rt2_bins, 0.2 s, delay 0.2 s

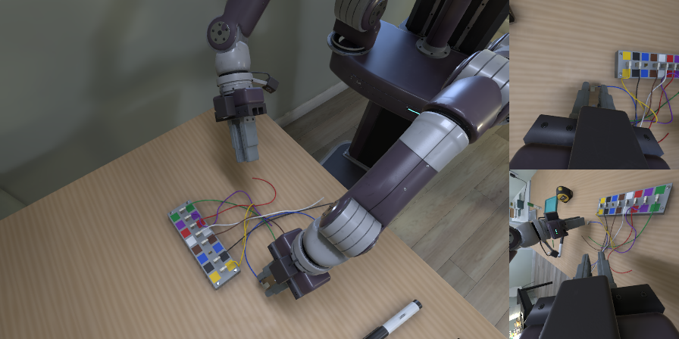R 572 -118 950, 45 61 -66, 21 -79 -58, 16. L 705 57 845, 41 -26 -88, -34 -93 11, 21. Camera 811 126 1423, -40 -37 -84, -67 74 -1

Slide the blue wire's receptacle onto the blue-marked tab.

0 128 128 128 128 128 128 212 128 128 128 127 128 127 199
